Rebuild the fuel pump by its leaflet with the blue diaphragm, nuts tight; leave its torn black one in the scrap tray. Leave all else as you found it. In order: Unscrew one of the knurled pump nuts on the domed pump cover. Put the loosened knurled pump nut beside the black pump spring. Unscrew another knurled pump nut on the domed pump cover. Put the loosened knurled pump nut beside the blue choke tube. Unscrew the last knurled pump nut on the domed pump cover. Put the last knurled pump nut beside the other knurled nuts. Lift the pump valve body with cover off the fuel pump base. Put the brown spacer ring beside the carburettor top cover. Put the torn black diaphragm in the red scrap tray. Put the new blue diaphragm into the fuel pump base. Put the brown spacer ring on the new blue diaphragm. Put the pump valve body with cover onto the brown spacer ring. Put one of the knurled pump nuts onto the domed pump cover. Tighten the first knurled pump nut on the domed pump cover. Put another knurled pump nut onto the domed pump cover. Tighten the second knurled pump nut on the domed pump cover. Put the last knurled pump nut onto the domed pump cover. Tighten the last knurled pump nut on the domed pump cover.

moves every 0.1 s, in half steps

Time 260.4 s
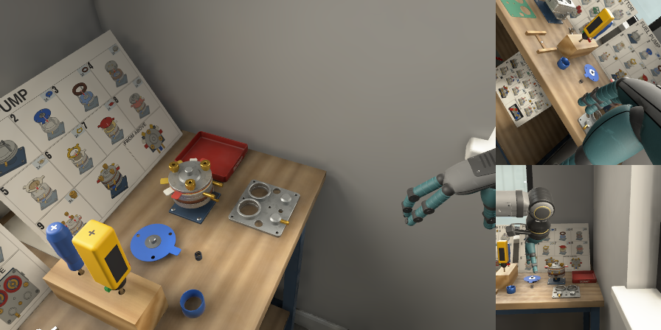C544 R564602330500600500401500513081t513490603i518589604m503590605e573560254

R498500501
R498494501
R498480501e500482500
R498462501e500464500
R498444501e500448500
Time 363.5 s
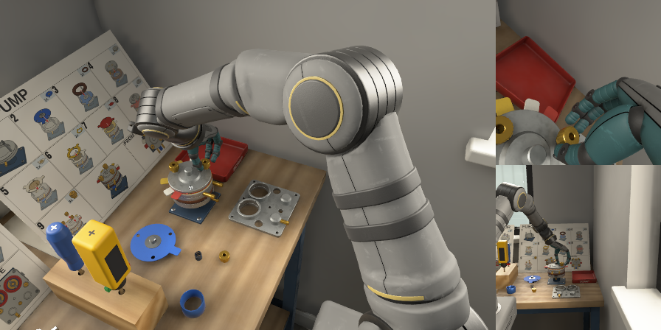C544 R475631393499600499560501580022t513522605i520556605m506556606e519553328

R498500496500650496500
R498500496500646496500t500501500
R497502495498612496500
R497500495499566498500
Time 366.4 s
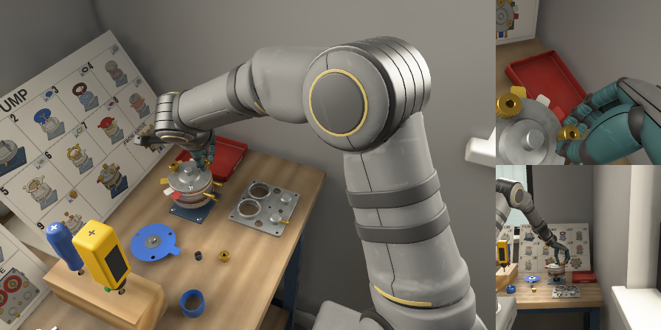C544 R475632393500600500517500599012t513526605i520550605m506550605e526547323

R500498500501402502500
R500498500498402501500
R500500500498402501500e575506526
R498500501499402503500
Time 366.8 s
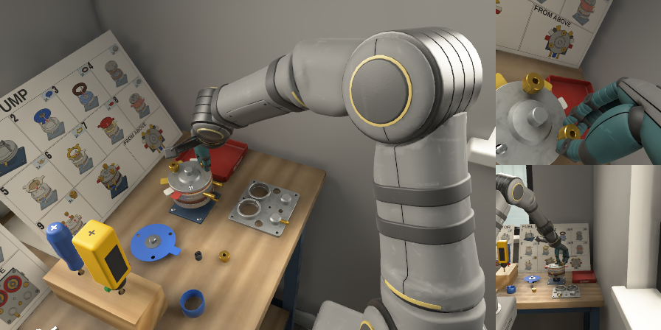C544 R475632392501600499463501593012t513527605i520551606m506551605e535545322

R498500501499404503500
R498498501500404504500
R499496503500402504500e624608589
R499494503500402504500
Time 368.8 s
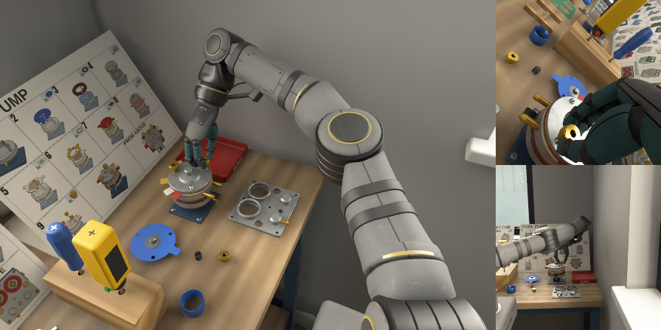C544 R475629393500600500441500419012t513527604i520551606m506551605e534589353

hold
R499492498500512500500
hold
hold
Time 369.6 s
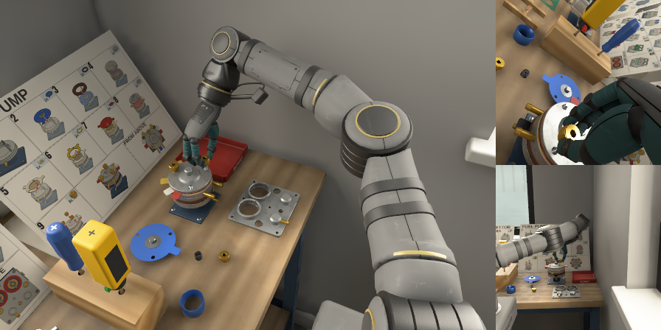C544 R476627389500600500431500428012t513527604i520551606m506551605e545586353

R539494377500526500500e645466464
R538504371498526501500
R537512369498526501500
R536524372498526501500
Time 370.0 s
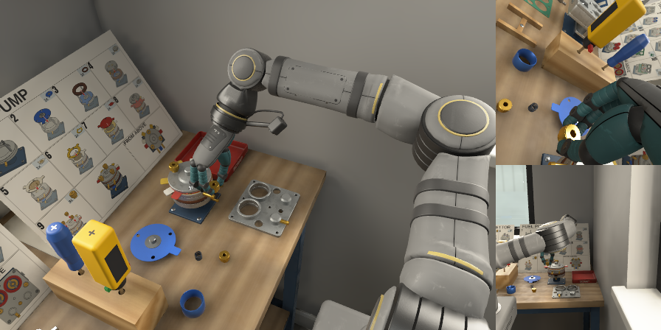C544 R482627369500600501421501439012t513527604i520551606m506551605e567581346

R536538376498526501500
R533556387498526501500
R531572397498524501500
R525582413497524499500
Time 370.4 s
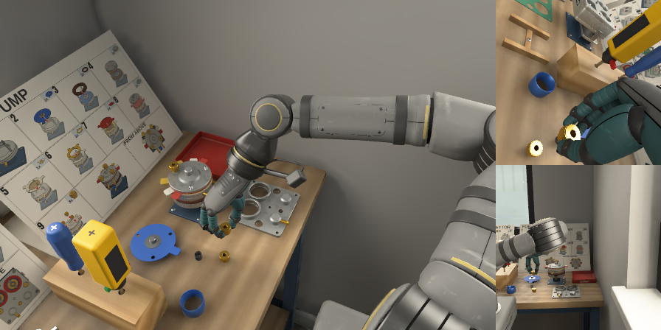C544 R488635351500600501413501451012t513527604i520551606m506551605e580577336

R520586431497524499500
R514582451498526501500
R509574467498526501500e507494488
R505560482498526501500
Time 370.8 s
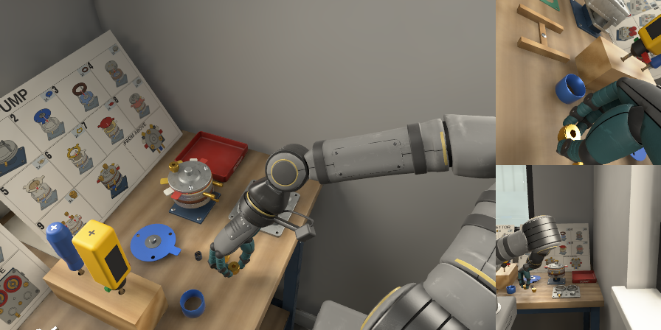C544 R491649341500600500407500463012t513527604i520551606m506551605e584575332

R500546491498524501500
R499528498
R500514500
hold
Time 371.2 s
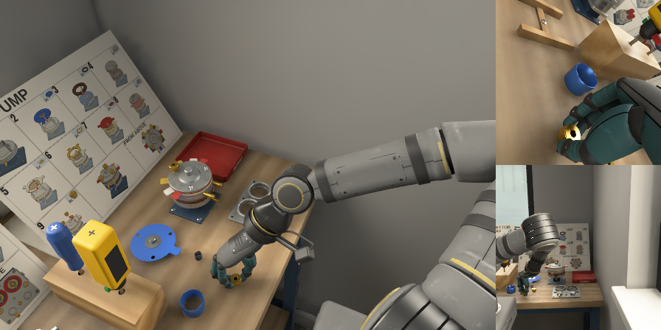C544 R491655340500600499404500473012t513527604i520551606m506551605e583574332

R500500500502502499500
R498500501
hold
hold
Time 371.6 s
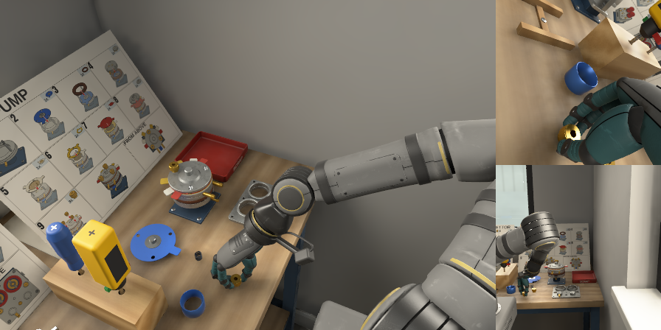C544 R491655340500600500403500474012t513527604i520551606m506551605e583573331

hold
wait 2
R497500499t502516495m499491496
hold
hold
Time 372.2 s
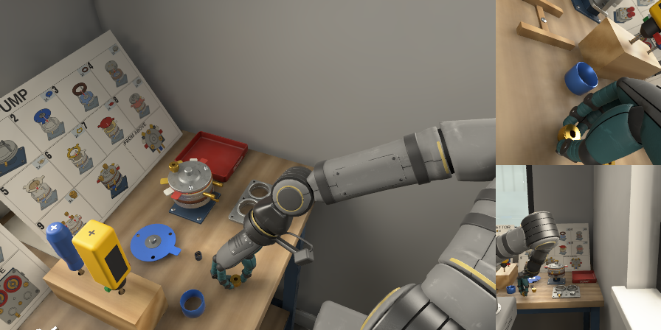C544 R491655340500600500403500474011t513526605i520551606m505550605e583573332

R498500501
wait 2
Rt500509498i499495499m500497499
Rt499500500i500499500m500499500
Rt500499500i500501500m500501500
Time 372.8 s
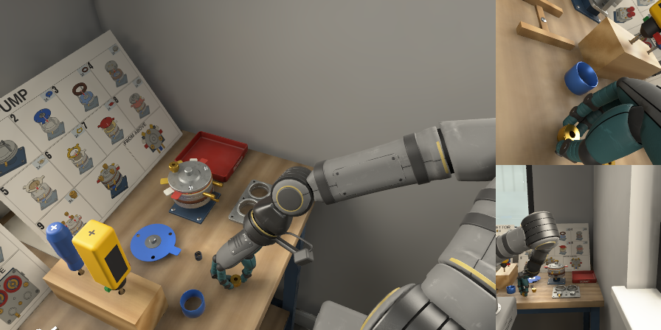C544 R491655340500600500403500474013t513525605i520551606m505551605e583573332

Rt500499500i500502500m500502500
Rt500499500i500503500
Rt500498500i500503500m500503500
Rt500497499i500503499m500503499
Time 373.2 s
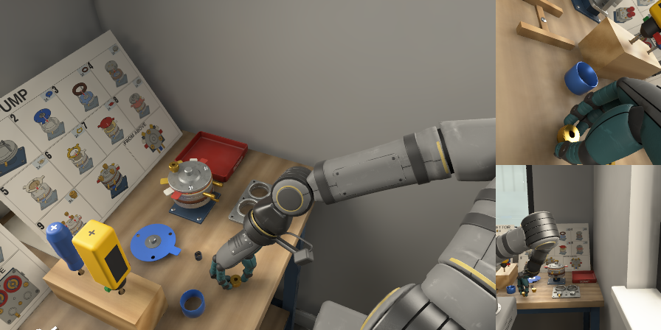C544 R491655340500600500403500474018t513523605i520554606m505553606e583573332

Ri500503500
Rt500499500i500502500m500502500
hold
Rt500501500
Ri500499500
Re505512502
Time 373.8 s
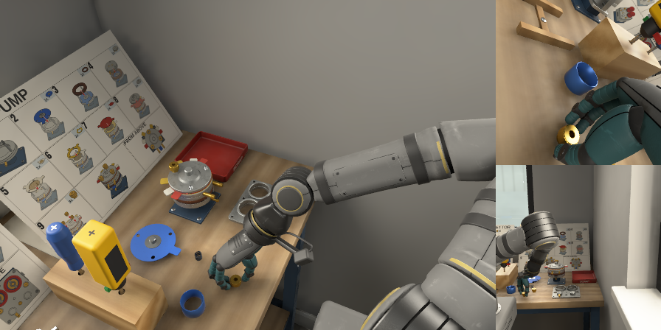C544 R491655340500600500403500474022t513522605i520557606m505556605e583573332

Re520536504
Re527556505
Re531572505
R498500501e529578504
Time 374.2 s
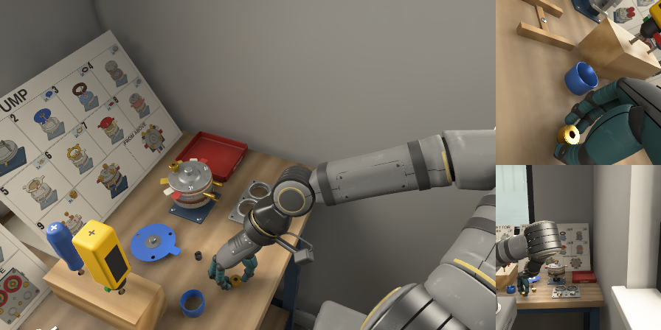C544 R491655340500600500403500474021t513522604i520556606m505556605e586580332

R498496501e527576500
R498478501e518540496
R497454504500508500500e509496487
R493428512500542500500e507436468
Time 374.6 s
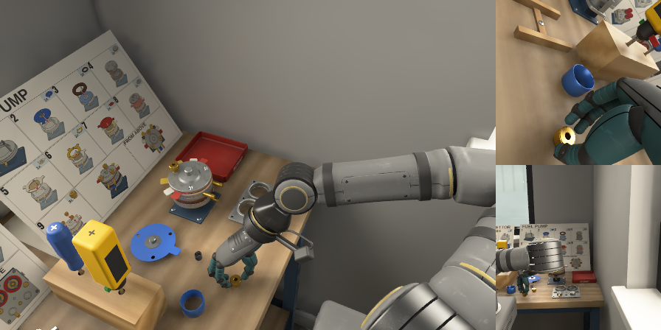C544 R491652340500600500403500475021t513522604i520556606m505556605e589588332

R485412525499580498500e492382451
R475404541499608498500e463336436
R464406555498620501500
R454416566499622503500
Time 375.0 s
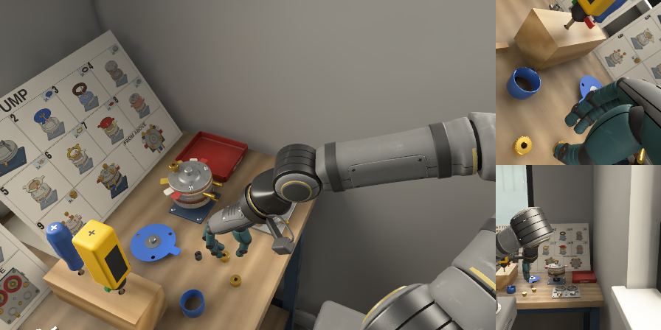C544 R488638346502600500403501525021t513522604i520556606m505556605e585566323

R446430577499622503500
R439450587498622501500
R437466592498618501500e308406450
R438476589503608501500e327446472
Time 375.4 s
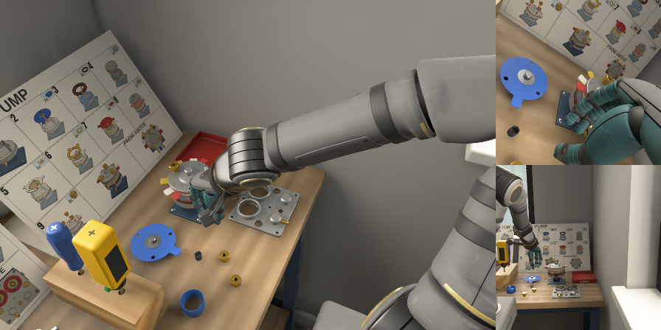C544 R480629358502600498440503580021t513522604i520556606m505556605e559542312

R445478584505596502500e371486513
R451482579505586502500
R448488587503594501500
R445496597501606497500
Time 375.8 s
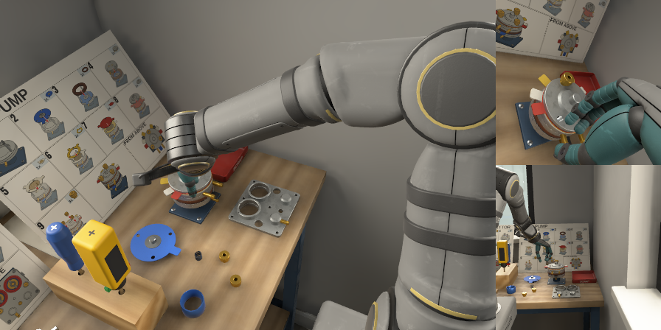C544 R471625372499600500487500599021t513522604i520556606m505556605e541542318

R440506602500618496500e380600615
R444516596500624496500e362620597
R455530577500626496500e356632571
R468540558500622496500e356640542
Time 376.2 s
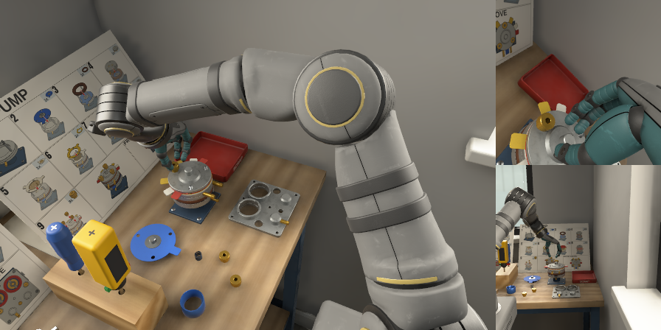C544 R461625388498600500551501586021t513522604i520556606m505556605e521559335

R482542531499594494500
R493536512500556496500
R499528503
R503522501
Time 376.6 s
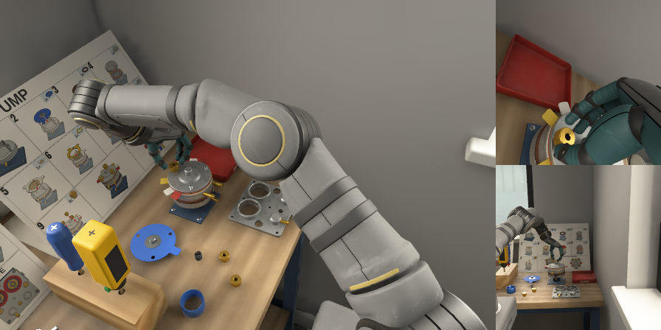C544 R459630392499600500581501558021t513522604i520556606m505556605e507573337

R503516501
hold
hold
R500500500
